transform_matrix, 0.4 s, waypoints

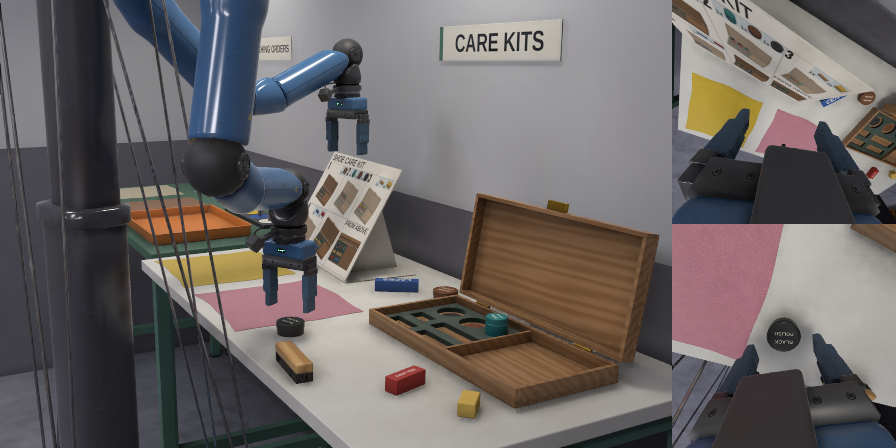R 229 -126 64, 0 0 -100, 27 -96 0, 78. L 623 138 312, 0 0 -100, 0 -100 0, 94. Base. Camera -696 -1292 525, 65 73 -20, 74 -67 0
right matrix: 0.962 0.274 -0.001 0.229 0.274 -0.962 -0.002 -0.126 -0.002 0.001 -1.000 0.064; gripper: 0.078
left matrix: 1.000 0.000 0.000 0.623 0.000 -1.000 0.000 0.138 0.000 0.000 -1.000 0.312; gripper: 0.094
base: 0.000 0.000 0.000

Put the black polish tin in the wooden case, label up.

right matrix: 0.962 0.274 -0.002 0.230 0.274 -0.962 -0.002 -0.125 -0.002 0.001 -1.000 0.023
